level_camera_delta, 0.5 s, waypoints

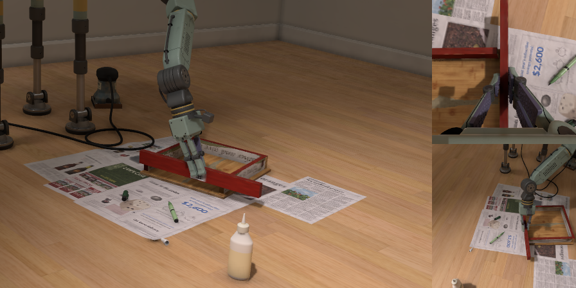R 9 672 1811, 35 91 -21, -51 0 -86, 14. Camera 741, 2 32 95, 100 -8 0

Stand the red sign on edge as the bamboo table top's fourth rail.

R506524507500500500492
